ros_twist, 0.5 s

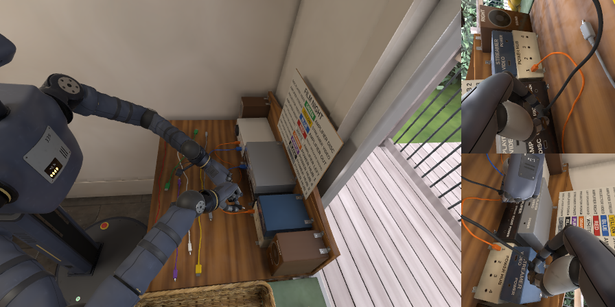R 657 -60 202, 63 -10 -77, 22 97 6, 2, tips 14 35 124, 16 57 126, 7 45 62, -10 43 56, -22 42 51. L 637 118 82, 53 34 -78, -52 86 2, 0, tips 16 -36 124, 16 -58 126, 7 -45 63, -10 -43 56, -22 -42 50. Base. Camera 569 -433 870, 9 67 -74, 100 -3 9

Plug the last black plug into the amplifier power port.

right_twist: {linear: {x: 0.050, y: 0.034, z: -0.163}, angular: {x: -0.01, y: -0.02, z: 0.47}}
right_gripper: {position: 0.000}
right_thumb: {thumb_x: -0.003, thumb_y: 0.000, thumb_z: 0.000}
right_index: {index_x: 0.000, index_y: 0.000, index_z: 0.002}
right_middle: {middle_x: 0.000, middle_y: 0.000, middle_z: 0.000}
right_ring: {ring_x: 0.000, ring_y: 0.000, ring_z: 0.000}
right_little: {little_x: 0.000, little_y: 0.000, little_z: 0.000}
left_twist: {linear: {x: 0.060, y: -0.043, z: -0.042}, angular: {x: -0.02, y: -0.04, z: -0.69}}
left_gripper: {position: 0.000}
left_thumb: {thumb_x: 0.000, thumb_y: 0.000, thumb_z: 0.000}
left_index: {index_x: 0.000, index_y: 0.000, index_z: 0.000}
left_middle: {middle_x: 0.000, middle_y: 0.000, middle_z: 0.000}
left_ring: {ring_x: 0.000, ring_y: 0.000, ring_z: 0.000}
left_little: {little_x: 0.000, little_y: 0.000, little_z: 0.000}
cmd_vel: {linear: {x: 0.000, y: 0.000}, angular: {z: 0.000}}
